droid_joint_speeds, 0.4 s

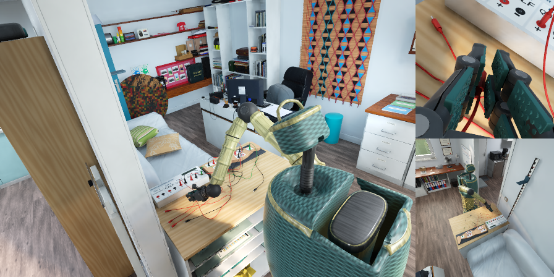R joints 120 7 38 118 23 55 136, 754 82 924, 81 22 -55, 26 -96 -1, 11. Torso joints 651. Base. Camera -257 654 1954, 69 -54 -48, -66 -74 -13

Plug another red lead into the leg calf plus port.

[0.31, 0.15, -0.15, 0.08, 0.78, -0.27, -0.18, 1.00, -0.001, 0.000, 0.000, 0.000]
